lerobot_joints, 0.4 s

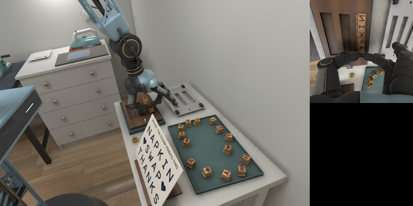R joints -17 31 7 127 -4 11 14, 570 229 54, 17 12 -98, 96 20 19, 10, tips 0 -19 158, 30 95 176, 0 15 160, -30 95 177. Torso joints 487. Base. Camera 583 -400 502, 1 82 -57, 99 -9 -12
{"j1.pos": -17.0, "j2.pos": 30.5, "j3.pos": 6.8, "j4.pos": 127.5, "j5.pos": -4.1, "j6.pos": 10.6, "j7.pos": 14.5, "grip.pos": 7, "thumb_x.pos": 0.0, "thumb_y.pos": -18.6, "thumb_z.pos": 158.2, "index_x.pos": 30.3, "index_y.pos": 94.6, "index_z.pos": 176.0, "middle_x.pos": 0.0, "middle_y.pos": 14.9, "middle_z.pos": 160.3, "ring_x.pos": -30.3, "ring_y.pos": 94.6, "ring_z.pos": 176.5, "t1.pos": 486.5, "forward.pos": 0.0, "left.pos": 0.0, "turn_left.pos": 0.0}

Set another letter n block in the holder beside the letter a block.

{"j1.pos": -18.1, "j2.pos": 31.2, "j3.pos": 5.9, "j4.pos": 127.0, "j5.pos": -4.3, "j6.pos": 11.6, "j7.pos": 14.8, "grip.pos": 0, "thumb_x.pos": 0.0, "thumb_y.pos": -10.8, "thumb_z.pos": 154.1, "index_x.pos": 30.3, "index_y.pos": 95.0, "index_z.pos": 175.9, "middle_x.pos": 0.0, "middle_y.pos": 3.9, "middle_z.pos": 154.3, "ring_x.pos": -30.3, "ring_y.pos": 94.2, "ring_z.pos": 176.7, "t1.pos": 486.5, "forward.pos": -0.1, "left.pos": 0.0, "turn_left.pos": 0.0}
